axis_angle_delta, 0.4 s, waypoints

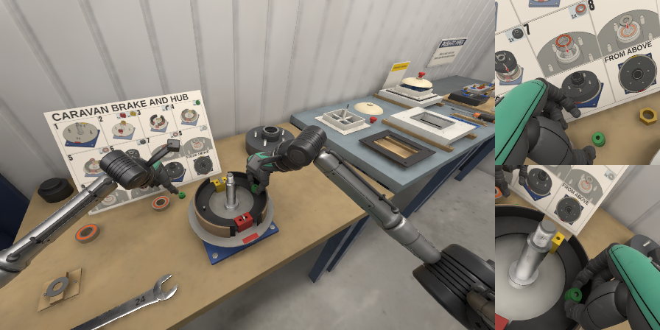R 513 -95 104, -2 10 -100, 92 39 2, 6, tips 15 33 124, 15 62 125, 7 45 62, -10 42 56, -22 41 51. L 591 148 64, 15 -31 -94, -91 -41 -1, 26, tips 15 -18 124, 16 -75 125, 6 -44 74, -10 -40 66, -21 -39 60. Base. Head -8 32. Camera 151 -13 491, 76 -12 -64, -14 -99 2

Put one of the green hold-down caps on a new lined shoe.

right position: 0.0 0.0 -0.4; gripper: 0.0; thumb: 0.2 1.5 -0.5; index: 0.3 -1.5 -0.5; middle: 0.0 0.0 0.0; ring: 0.0 0.0 0.0; little: 0.0 0.0 0.0
left position: 0.0 0.0 0.0; gripper: 2.6; thumb: 0.0 0.0 0.0; index: 0.0 0.0 0.0; middle: 0.1 0.0 0.0; ring: 0.0 -0.1 0.0; little: 0.0 0.0 -0.1
base: 0.0 0.0 0.0
